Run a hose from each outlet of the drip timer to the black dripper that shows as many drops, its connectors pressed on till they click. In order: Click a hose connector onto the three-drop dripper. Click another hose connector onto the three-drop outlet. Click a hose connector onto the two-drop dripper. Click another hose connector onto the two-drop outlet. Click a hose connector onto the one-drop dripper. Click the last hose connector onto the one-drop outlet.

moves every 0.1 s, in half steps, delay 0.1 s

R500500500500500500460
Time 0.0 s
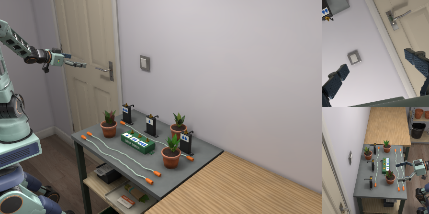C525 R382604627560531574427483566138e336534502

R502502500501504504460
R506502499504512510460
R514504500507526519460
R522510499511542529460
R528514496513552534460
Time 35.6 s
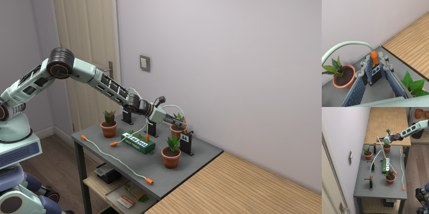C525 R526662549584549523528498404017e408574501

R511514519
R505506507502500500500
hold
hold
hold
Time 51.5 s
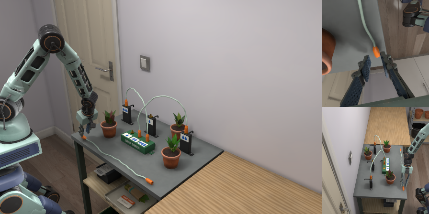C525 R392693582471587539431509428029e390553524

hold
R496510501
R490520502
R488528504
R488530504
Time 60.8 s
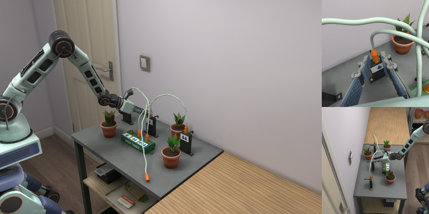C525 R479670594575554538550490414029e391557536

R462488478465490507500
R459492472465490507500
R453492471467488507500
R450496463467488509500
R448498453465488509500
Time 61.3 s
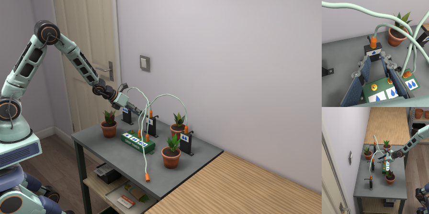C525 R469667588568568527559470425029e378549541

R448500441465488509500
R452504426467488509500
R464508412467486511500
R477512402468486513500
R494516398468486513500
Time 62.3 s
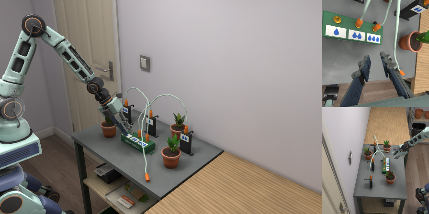C525 R458673544548588497583453469029e367545547

R542530408472484516500e560540519
R543532414472484516500
R544536416472482516500
R544536420474482518500
R545536422474484518500
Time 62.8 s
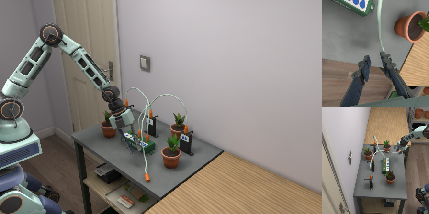C525 R470682517534592478594465497029e387559550

R545538426474484518500
R539536439480484515500
R533530450484488513500
R521522466489492508500
R513516480493494505500
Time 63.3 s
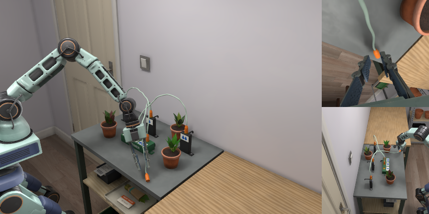C525 R480691501523591466597480514029e400571549

hold
R502502498
hold
R500500500
R500500500
R504508499
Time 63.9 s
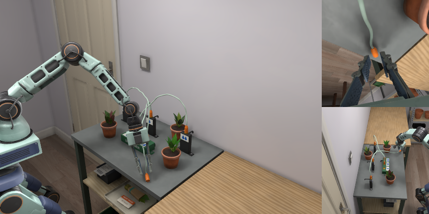C525 R482693498522590464597483517029e402574548

R508518497
R510528496500502500500
R510528496
R506522497
R504514497
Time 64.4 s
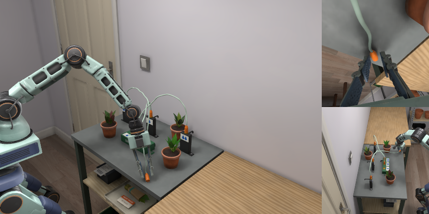C525 R483698497522590463597483517029e405579548

R500506498
hold
hold
R500500500500500500471
hold
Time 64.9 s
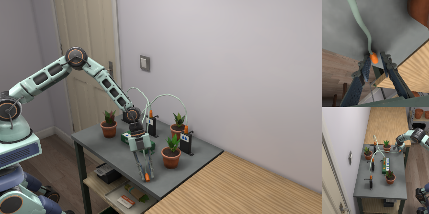C525 R484700497522590463597483517028e406580548

hold
hold
hold
hold
hold
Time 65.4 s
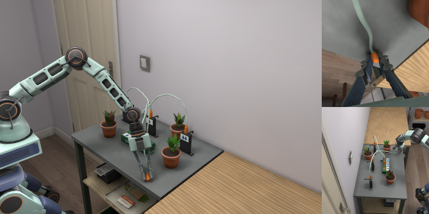C525 R484700497522590463597483517017e406580548

hold
R498488500504502499500e495490497
R494474503510506496500e488470486
R485452508519510491500e473440468
R474432514526512486500
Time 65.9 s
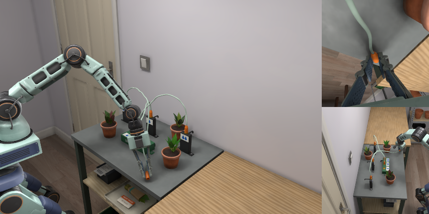C525 R483696498523592467597480513017e405577546

R457422521530514485500
R443420527530516487500
R436422532531516489500
R433424539531516491500
R436428546533516493500
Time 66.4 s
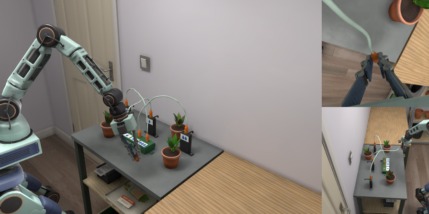C525 R467673505534594491593465490017e382548530

R442436558533516493500
R454448568533516493500
R466460578533514493500
R479476588534514495500
R489490597536514494500
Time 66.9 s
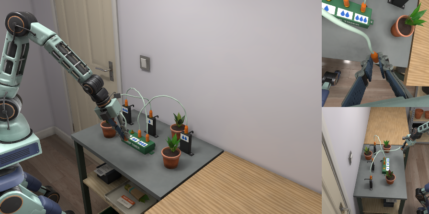C525 R456660525541590514587465465017e363538521

R498506602534514497500e504500499
R502516603534514497500e520506501
R503524599530512497500e531512493
R505526586528510496500e539514488
R503532583528508498500e543518503
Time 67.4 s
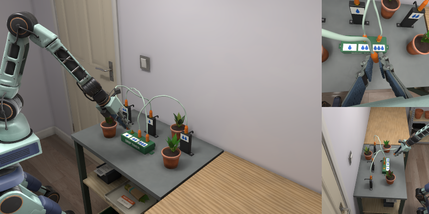C525 R456665552547581534581475447017e368540520

R502536581528508500500e546524533
R501540585528510500500
R501546585528512500500
R498550577530512499500e553544569
R497544561528508500500e545546570
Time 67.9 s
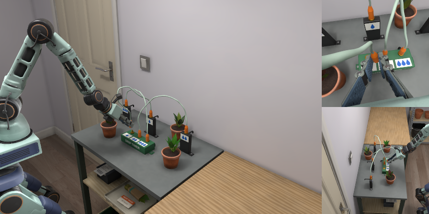C525 R457676574551570550575491435017e382549533

R498534541522506499500e535540555
R499522520516506500500e524530537
R499514508508504501500e513518520
Re505508509
hold
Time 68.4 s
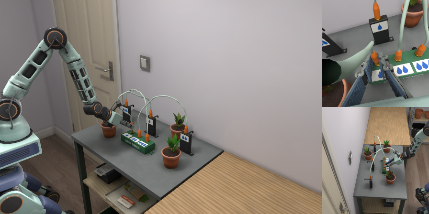C525 R456682580554563556573499431017e387556542

hold
hold
R502504500502500502500
R504510499e506510511
R502514500e503514522
R500516500e504514524
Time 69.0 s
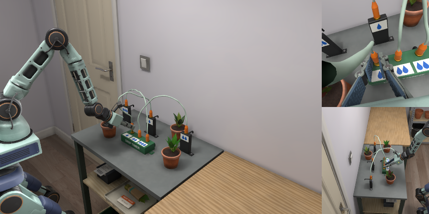C525 R457683580553563557573500431017e388557543

R500516500e505514521
R500518500e507514521
hold
hold
hold
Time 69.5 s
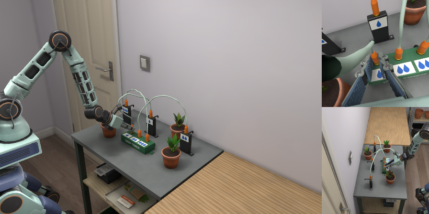C525 R457686580554562557573500431017e390560548

R496524499496500503500
R493538497495500505500e510526527
R493546495e510532537
R491554495491500509500e511532531
R491550495
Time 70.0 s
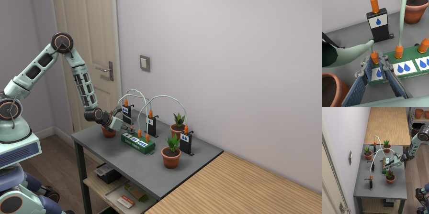C525 R457688580554561558573500432017e391564553

R491546495
R493532497491500509500
R496516499493500507500
R498506498
R498496498497500505500
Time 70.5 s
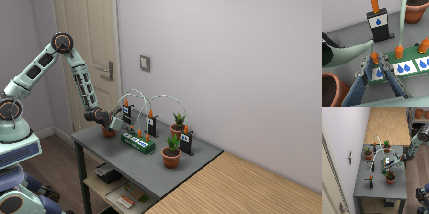C525 R457688580554562557573500432017e390563553

hold
R498496498
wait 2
R500498500500500500513
R500500500
hold
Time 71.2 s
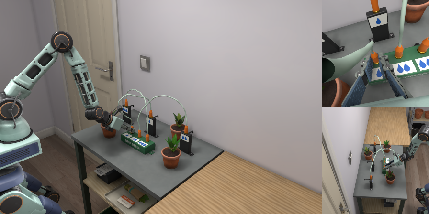C525 R457688580553563557573500432018e389562553

hold
hold
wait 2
R490494487
R480484473498500502500
R468470448495500505500
